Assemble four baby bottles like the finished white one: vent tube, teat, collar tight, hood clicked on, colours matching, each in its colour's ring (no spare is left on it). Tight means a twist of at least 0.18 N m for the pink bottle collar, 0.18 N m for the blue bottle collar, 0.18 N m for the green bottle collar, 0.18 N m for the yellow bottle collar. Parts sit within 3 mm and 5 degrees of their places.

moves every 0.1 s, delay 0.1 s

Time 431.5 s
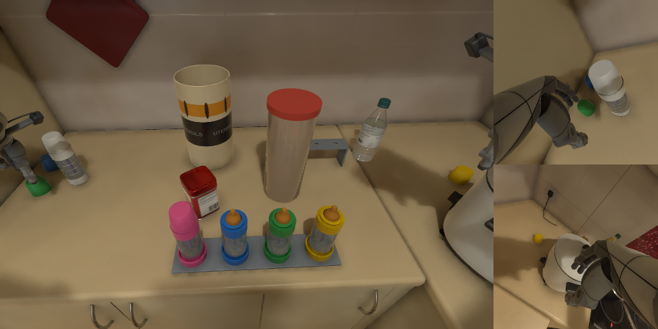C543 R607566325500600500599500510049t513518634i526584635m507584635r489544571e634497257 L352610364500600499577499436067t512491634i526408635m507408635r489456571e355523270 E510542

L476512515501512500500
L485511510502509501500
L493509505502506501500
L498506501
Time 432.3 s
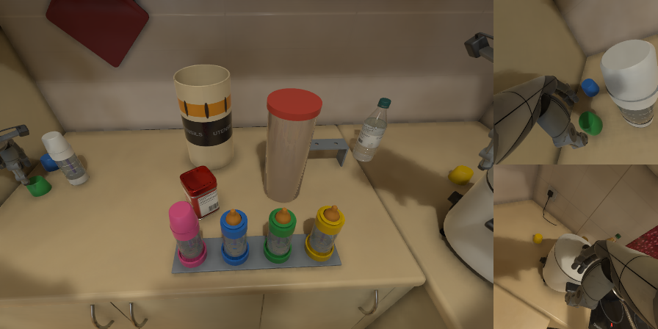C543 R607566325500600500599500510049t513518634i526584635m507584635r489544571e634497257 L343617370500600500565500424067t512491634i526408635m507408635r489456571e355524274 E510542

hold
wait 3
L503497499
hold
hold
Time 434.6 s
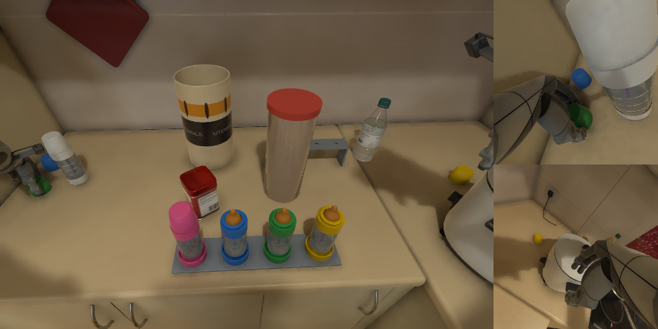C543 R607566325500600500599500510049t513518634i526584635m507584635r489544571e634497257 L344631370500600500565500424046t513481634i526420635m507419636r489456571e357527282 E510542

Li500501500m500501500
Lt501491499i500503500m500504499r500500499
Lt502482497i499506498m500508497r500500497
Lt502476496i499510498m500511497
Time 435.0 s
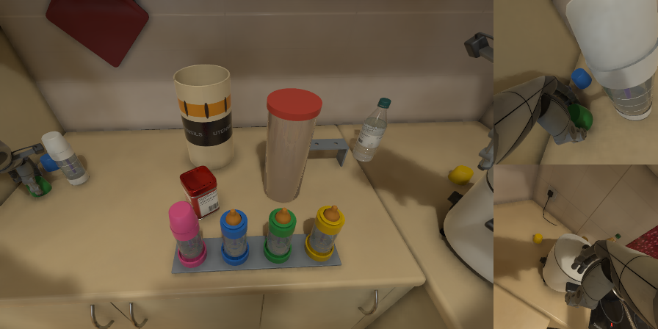C543 R607566325500600500599500510049t513518634i526584635m507584635r489544571e634497257 L344631370500600500565500424043t514480634i526422636m507421635r489456570e357527282 E510542

Lt502479496r500500497
L501497499t502478496i499511498m500512497r500500497
L501491499t501479496r500500497
L502483497t502478496r500500497
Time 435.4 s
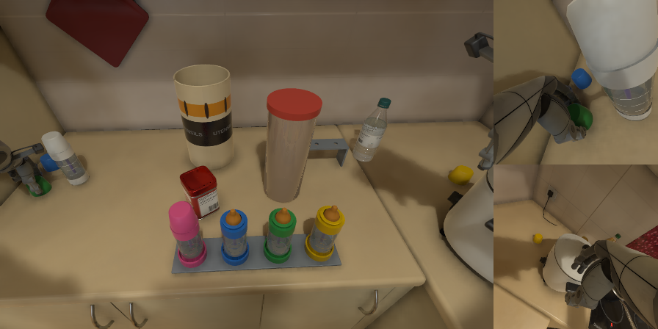C543 R607566325500600500599500510049t513518634i526584635m507584635r489544571e634497256 L344629370500600500565500424042t514480634i526423635m507421635r489456566e357526281 E510542

L508478488501501500500t502478495r500499497
L515476478t502478495r500499497
L523473472500502499500t502478495r500499497
L531473470t502478495
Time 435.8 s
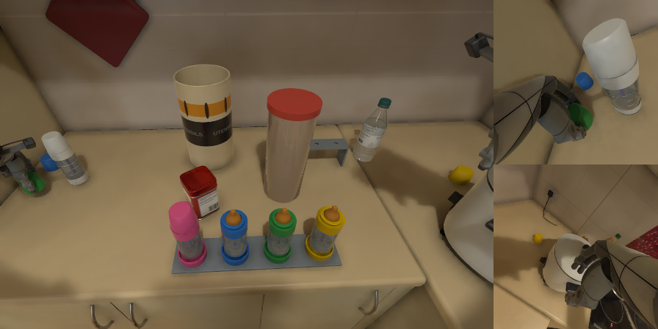C543 R607566325500600500600500510049t513518634i526584635m507584635r489544571e634497256 L349619363500600501564501423042t514480634i526423635m507421635r489455562e354524268 E510542

L537474470499502500500t502478495r500499498
L540476472499502500500t502478495
L543477474499502500500t502478495r499499499
L545477476499502499500t502478495
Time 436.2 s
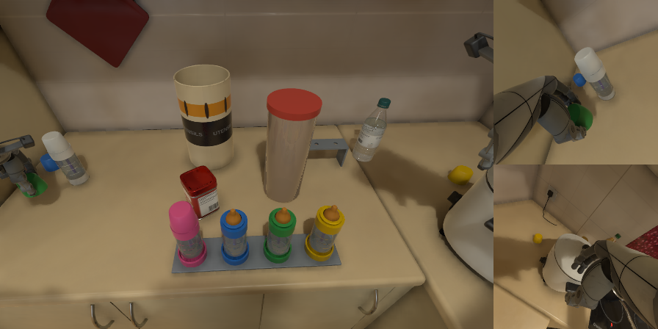C543 R607566325500600500599500510049t513518634i526584635m507584635r489544571e634497257 L366609351499600501562501421041t514480634i526423635m507421635r489454560e351525255 E510542

L546478478499503499500t502478495
L547479479t502478495
L548480481499503500500t502478495
L549480483499503500500t502478495m500511497
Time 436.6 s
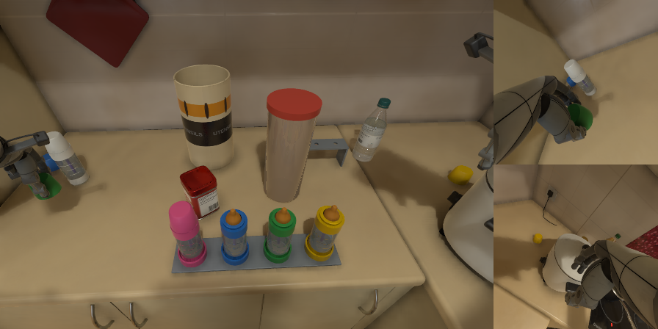C543 R607566325500600500599500510049t513518634i526584635m507584635r489544571e634497257 L386600342499600501559501419041t514480634i526423635m507421635r488454560e351524253 E510542

L550481484499503499500t502478495
L550482485499503499500t502478495
L550482486499503500500t502478495
L551483487499503500500t502478495
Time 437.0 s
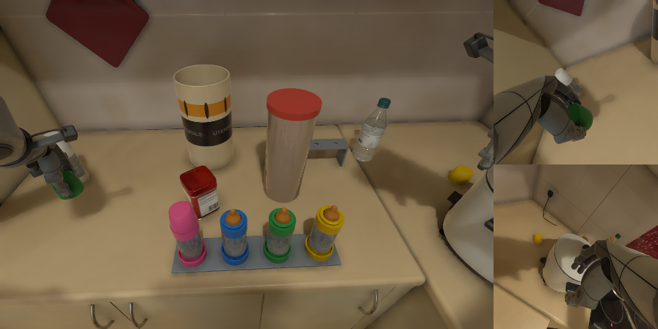C543 R607566325500600500600500510049t513518634i526584635m507584635r489544571e634497257 L407592336500600502555502417041t514480634i526423635m507421636r488454560e353521263 E510542

L552484487498503500500t502478495e518481547
L552484488498503499500t502478495
L552483490499503500500t502478495
L553485490499503500500t502478495
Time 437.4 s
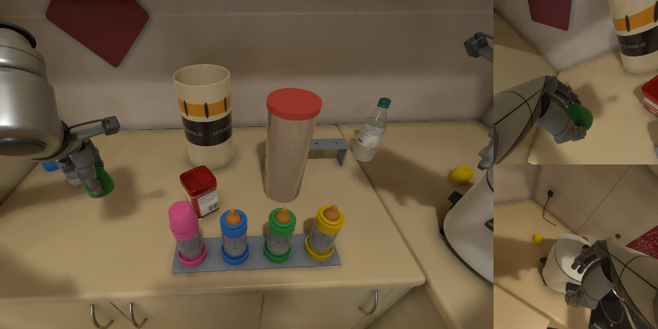C543 R607566325500600500600500510049t513518634i526584635m507584635r489544571e634497257 L429584332500600501552501414041t514480634i526423635m507421636r488454560e363512283 E510542

L553486490499503499500t502478495
L553487490499503499500t502478495e548474548
L553488491500503500500t502478495e554473545
L553488492500503500500t502478495e557477539
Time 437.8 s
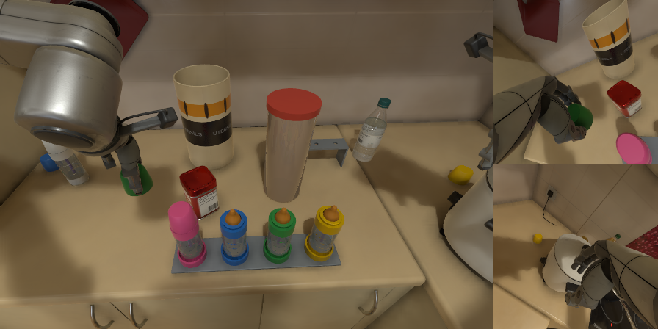C543 R607566325500600500600500510049t513518634i526584635m507584635r489544571e634497257 L452579328500600501548501412042t514480634i526423635m507421636r488454560e384501304 E510542

L553489492499503500500t502478495e556481534
L552489493499503499500t502478495e556484528
L552490493499503499500t502478495e556486523
L553492493500504499500t502478495e557489518
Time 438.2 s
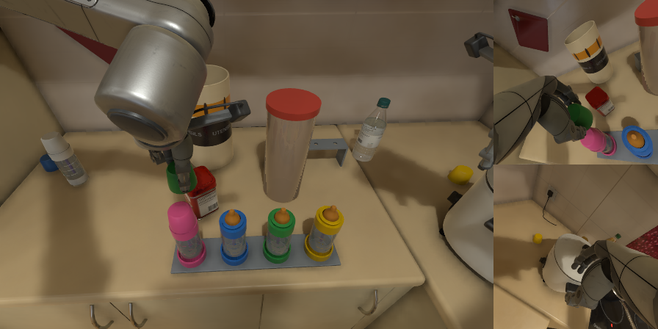C543 R607566325500600500600500510049t513518634i526584635m507584635r489544571e634497257 L475574325499600500544500410041t514480634i526423635m507421636r488454560e409493317 E510542

L553493494500504499500t502478495e555492515
L552494494500504499500t502478495e554495511
L552497494500504499500t502478495e553497509
L551500495500503499500t502478495e551501507
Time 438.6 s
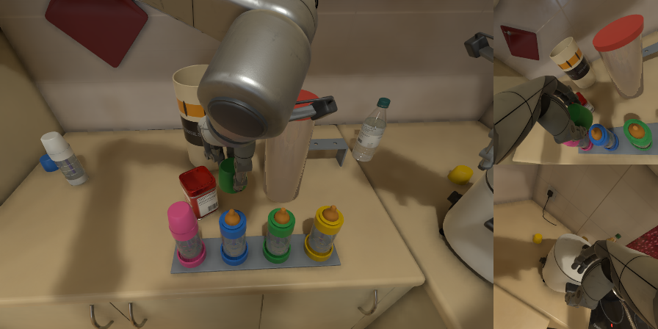C543 R607566325500600500600500510049t513518634i526584635m507584635r489544571e633497257 L499572323499600500539501408041t514480634i526423635m507421636r488454560e434489322 E510542

L544503496500503499500t502478495e544504505
L536506496500503499500t503478495e536506504
L524509496t503478495e526507504
L513510497500502499500t503478495e516507504
